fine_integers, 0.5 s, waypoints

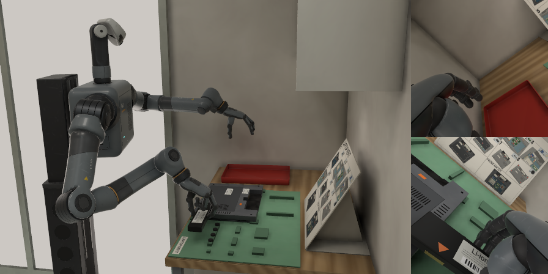R 399 -170 69, 0 0 -100, 98 -19 0, 40, tips 17 18 124, 26 75 125, 6 75 125, -14 43 56. L 572 400 215, 18 6 -98, -98 1 -18, 85, tips 17 4 124, 28 -97 125, 6 -98 125, -17 -97 121. Base. Camera 453 -1560 666, -2 97 -23, 100 2 -3
39925,-16992,6871,-24204,-19960,20,4041,1655,1827,12350,2610,7509,12462,560,7526,12457,-1354,4263,5635,57235,39983,21515,-20920,20989,-1300,8514,1678,394,12368,2818,-9716,12488,560,-9824,12510,-1713,-9748,12102,0,0,0

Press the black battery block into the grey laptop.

48084,-8228,8472,-24185,-19968,10,2549,2252,6227,10659,2408,5189,11866,560,5307,11655,-1340,4236,5666,57257,40024,21485,-20924,20996,-1307,8465,1740,432,12385,2835,-9769,12513,560,-9804,12476,-1764,-9814,12105,1,0,-2
